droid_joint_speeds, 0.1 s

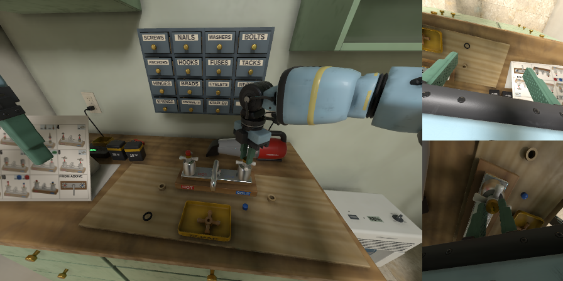R joints 141 9 -119 69 -56 79 105, 573 -61 146, 0 0 -100, -82 -58 0, 21. L joints 23 122 36 116 135 -102 41, 321 345 323, 0 0 -100, 0 100 0, 110. Torso joints 432. Base. Head 7 32. Camera 189 11 453, 84 10 -54, 12 -99 0

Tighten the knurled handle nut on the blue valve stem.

[-0.14, 0.09, 0.26, 0.03, -0.25, 0.11, -1.51, 0.68, 0.00, -0.01, 0.00, 0.00, 0.00, 0.00, 0.00, 0.00, 0.000, 0.000, 0.000, 0.00, 0.00, 0.00]
